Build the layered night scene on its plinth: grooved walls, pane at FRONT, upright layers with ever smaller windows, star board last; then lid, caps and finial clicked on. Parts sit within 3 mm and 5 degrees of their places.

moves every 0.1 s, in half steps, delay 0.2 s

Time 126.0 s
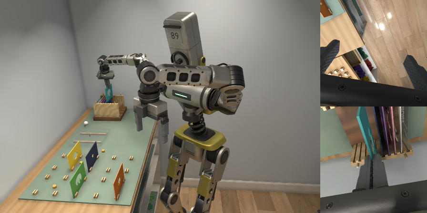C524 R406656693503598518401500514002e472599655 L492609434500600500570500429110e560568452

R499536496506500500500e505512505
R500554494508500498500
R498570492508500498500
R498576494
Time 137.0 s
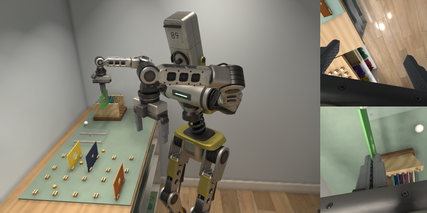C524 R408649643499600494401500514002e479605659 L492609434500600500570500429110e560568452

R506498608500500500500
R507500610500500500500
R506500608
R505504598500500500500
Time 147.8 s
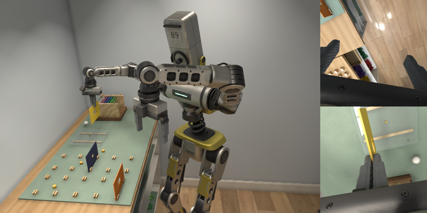C524 R397657615499600496401500514002e460614651 L492608434500600500570500429110e560568452

R525486601498500499500e547494521
R525484601e544482517 Le502496499
R523484602e539472512
R523484602e534472510
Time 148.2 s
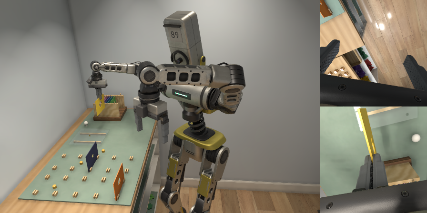C524 R403654637499600495401500514002e471614657 L492609434500600500570500429110e560567452

R523484602
R523484602498500501500
R525486601e511482501
R525488601e506474498
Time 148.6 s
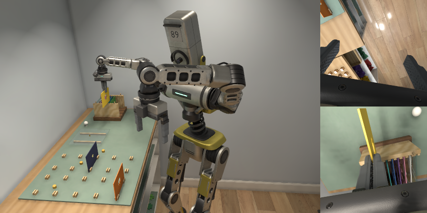C524 R408650659500600494401500514002e479609659 L492609434500600500570500429110e560567452

R522492598
R519502588501500502500
R516514574
R510522547500500500500
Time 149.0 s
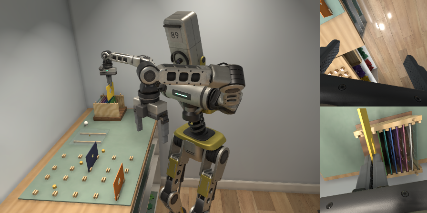C524 R413648680499600493401500514002e480605659 L492608434500600500570500429110e560568452

R506526521
hold
R500506500
hold
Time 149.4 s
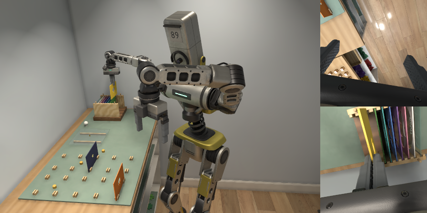C524 R415652691499600493401500514002e477606658 L492609434500600500570500429110e560568452

hold
R496508499
R496516499
R496518499
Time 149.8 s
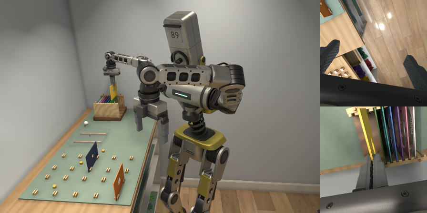C524 R415653691499600493401500514002e477606659 L492609434500600500570500429110e560568452

R498514501
R501512502
R501510504502500499500
R501512502504500499500
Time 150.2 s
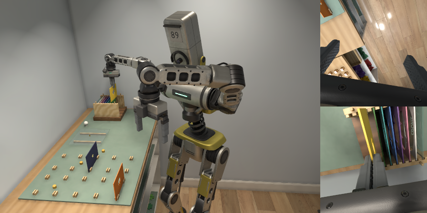C524 R415656691499600493401500514002e477607659 L492609434500600500570500429110e560568452

R499520498504500499500
R501536496506500498500
R498554494506500500500
R498568492506500500500
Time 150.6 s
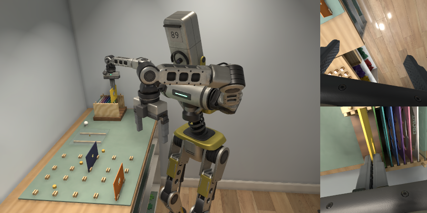C524 R415660691500600495401500514002e478608659 L492609434500600500570500429110e560568452

R498576494506500498500e505530503
R499570496e500532500 Le500498500
R499558498
R500540500
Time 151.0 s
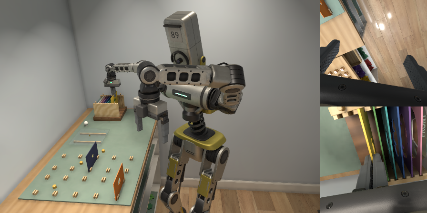C524 R415675690501600500401501514002e479613659 L492609434500600500570500429110e560568452

R500526500
R500512500
hold
hold
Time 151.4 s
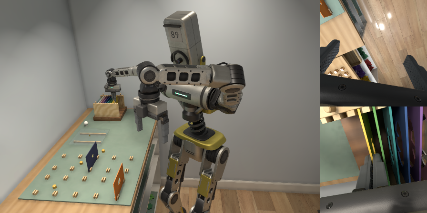C524 R415683690501600500401501514002e479617659 L492609434500600500570500429110e560567452

R500502500500500500510
R500502500500500500507
R500498500
R500480500
R500456500
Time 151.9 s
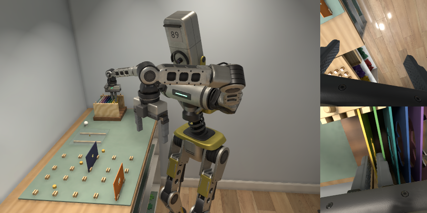C524 R415683690501600500401501514011e479617659 L492609434500600500570500429110e560567452

R498436492
R494428477
R485446442e509484502
R476474411500500500518
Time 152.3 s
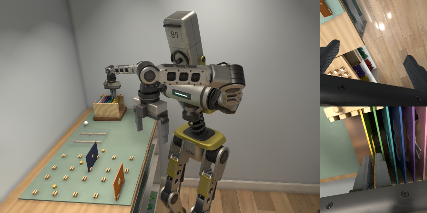C524 R414675689501600500401501514008e480613659 L492609434500600500570500429110e560567452

R472494396
R473502391
R473506391e482504496
R473506391e476508494
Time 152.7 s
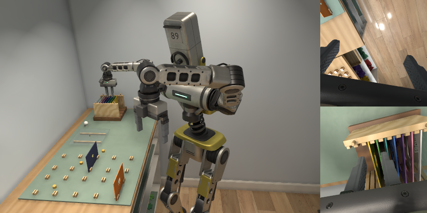C524 R409667670501600501401500514026e480610659 L492609434500600500570500429110e560568452

R475508391
R481508391
R486506392
R488506392
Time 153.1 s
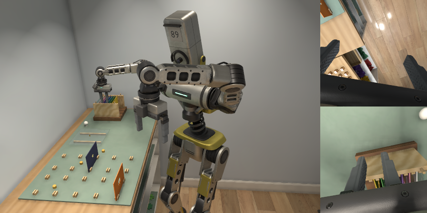C524 R404669650500600501401500514026e476611658 L492609434500600500570500429110e560567452

R491508390e458506482
R493508390e456512481
R497506389
R502506390
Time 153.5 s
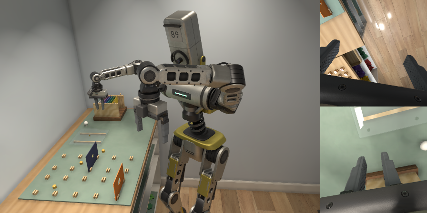C524 R402670626501600501401501514026e467611655 L492609434500600500570500429110e560567452

R504508391
R505506389498500501500
R510506390
R514508391
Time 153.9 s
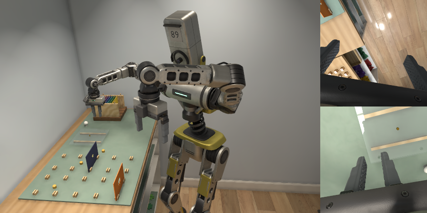C524 R402672599500600501401500514026e453612647 L492609434500600500570500429110e560567452

R519508392
R521506391
R523506392
R527506393
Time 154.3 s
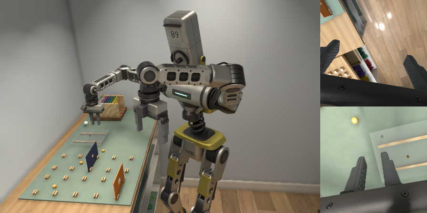C524 R405673579500600500401500514026e444613639 L492609434500600500570500429110e560567452

R530506395
R532506396
R534508396e461506415
R539508397e466502412
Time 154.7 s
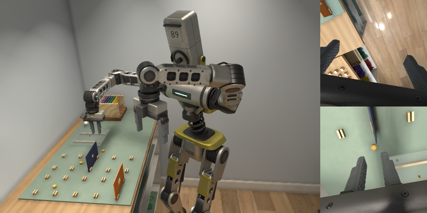C524 R410675556500600500401500514026e433616624 L492609434500600500570500429110e560567452

R541506398
R545506399
R548508402
R551508404
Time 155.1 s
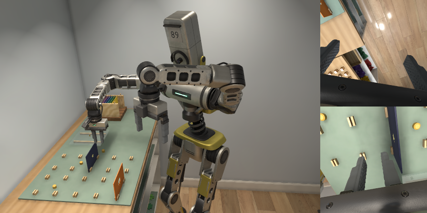C524 R420676531500600500401500514026e425618600 L492609434500600500570500429110e560567452

R555508405
R557508404
R558508406e513502401
R559506410
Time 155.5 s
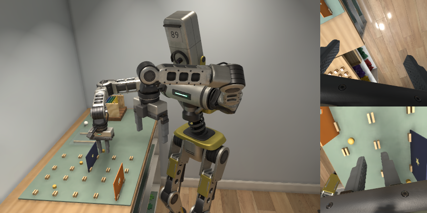C524 R430678512500600500401500514026e424620584 L492609434500600500570500429110e560567452

R554506417
R547506427
R536504447
R524502465
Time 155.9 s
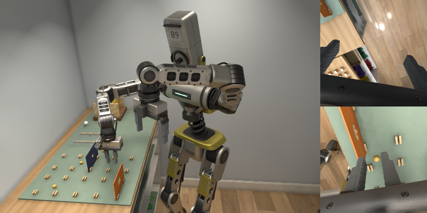C524 R442679493500600500401500514026e428621563 L492609434500600500570500429110e560567452

R510500483
R503500495
hold
hold
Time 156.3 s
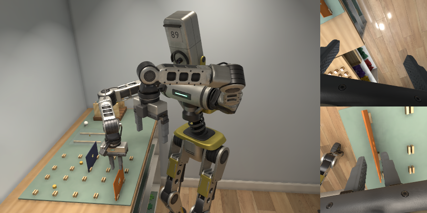C524 R448680484500600500401500514026e432621555 L492609434500600500570500429110e560567452

R501512502
R501524504
R501534504
R501538502
R500534500
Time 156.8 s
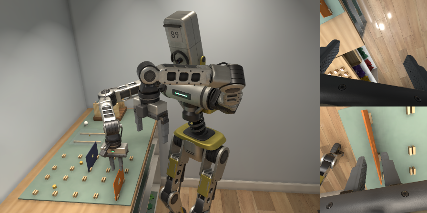C524 R448682485500600500401500514026e432622555 L492609434500600500570500429110e560567452

R500524500
R500512500
hold
hold
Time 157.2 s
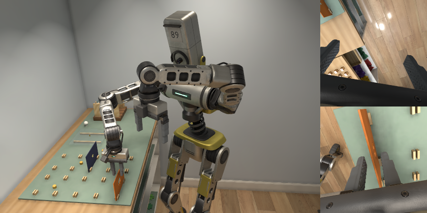C524 R448690485500600500401500514026e432626555 L492609434500600500570500429110e560567452

R500500500500500500474
hold
hold
hold
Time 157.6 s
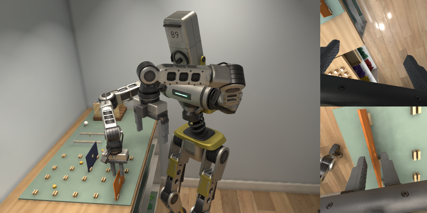C524 R448690485500600500401500514009e432626555 L492609434500600500570500429110e560567452

R500496500
R500480500
R501458502
R496432507
R488416518
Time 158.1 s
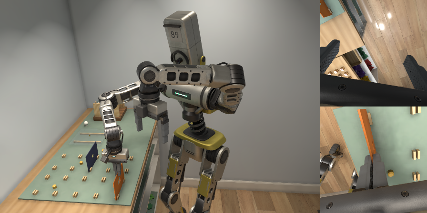C524 R448687485500600500401500514002e432624555 L492609434500600500570500429110e560567452

R472422541500498500500
R457440565
R447458582500498500500
R445472587500498500500
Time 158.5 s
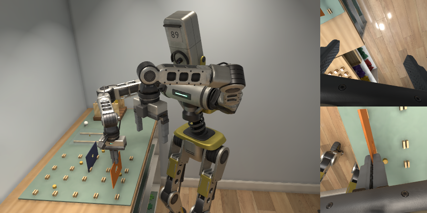C524 R445673489500600500401500513002e429618560 L492609434500600500570500429110e560567452

R443482590500498500500
R443488590500498500500
R446490593500498500500
R449490594500498500500
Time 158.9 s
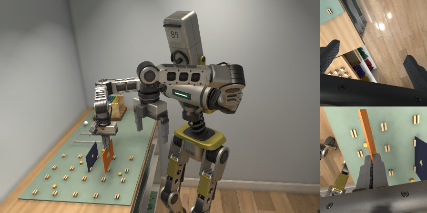C524 R433666508500600499401500512002e424615580 L492609434500600500570500429110e560567452

R449488594498498501500
R451488594
R453488595500498500500
R455488597
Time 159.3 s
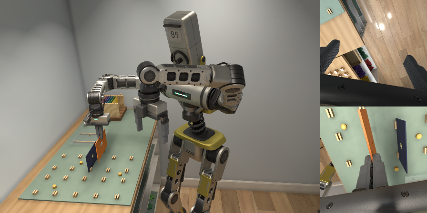C524 R422663528500600497401500510002e425614601 L492609434500600500570500429110e560567452

R456488599500498500500
R458488600500498500500
R462488599500498500500
R464488599500498500500
